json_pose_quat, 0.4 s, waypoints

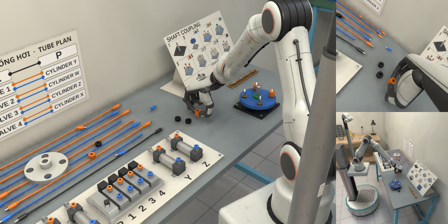R 667 -71 20, 0 0 -100, 97 25 0, 8, tips 25 44 154, 25 84 157, 9 62 90, -14 58 81, -31 59 73. Base. Camera -376 625 880, 73 -39 -56, -50 -87 -4
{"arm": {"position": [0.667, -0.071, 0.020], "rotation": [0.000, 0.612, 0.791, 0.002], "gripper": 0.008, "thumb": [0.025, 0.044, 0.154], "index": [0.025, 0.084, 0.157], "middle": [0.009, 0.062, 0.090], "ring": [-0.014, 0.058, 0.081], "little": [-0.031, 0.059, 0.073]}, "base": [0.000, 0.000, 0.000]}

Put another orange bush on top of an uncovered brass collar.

{"arm": {"position": [0.656, -0.094, 0.075], "rotation": [-0.001, 0.701, 0.713, 0.001], "gripper": 0.000, "thumb": [0.025, 0.051, 0.152], "index": [0.027, 0.078, 0.154], "middle": [0.009, 0.064, 0.089], "ring": [-0.015, 0.061, 0.079], "little": [-0.031, 0.059, 0.072]}}
